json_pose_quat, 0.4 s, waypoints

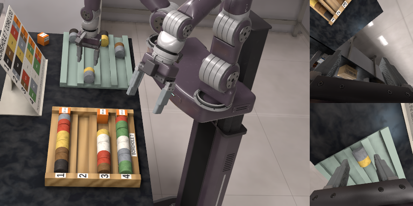R 273 -423 975, 0 0 -100, 80 -60 0, 61. L 379 297 1294, 37 13 -92, -32 95 0, 94. Base. Camera 922 1259 2080, -42 -70 -58, -89 43 13
{"right": {"position": [0.273, -0.423, 0.975], "rotation": [0.001, 0.895, 0.446, 0.002], "gripper": 0.061}, "left": {"position": [0.379, 0.297, 1.294], "rotation": [0.198, -0.160, 0.966, 0.033], "gripper": 0.094}, "base": [0.000, 0.000, 0.000]}

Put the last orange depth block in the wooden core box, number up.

{"right": {"position": [0.283, -0.573, 0.975], "rotation": [0.001, 0.952, 0.305, 0.001]}, "left": {"position": [0.379, 0.296, 1.294]}}
